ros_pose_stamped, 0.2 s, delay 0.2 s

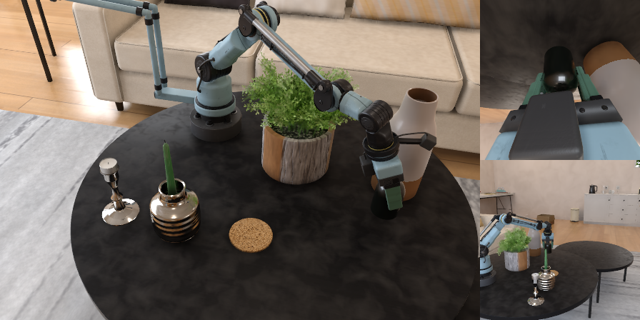R 281 494 521, -9 33 -94, -97 -26 0, 61. Camera 1006 341 1159, -75 -20 -63, -25 97 0
pose: {position: {x: 0.2806, y: 0.4938, z: 0.5214}, orientation: {x: -0.781, y: 0.599, z: 0.138, w: 0.106}}
gripper: {position: 0.0611}

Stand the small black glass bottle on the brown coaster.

pose: {position: {x: 0.3033, y: 0.4357, z: 0.5256}, orientation: {x: -0.782, y: 0.599, z: 0.138, w: 0.106}}
gripper: {position: 0.0511}
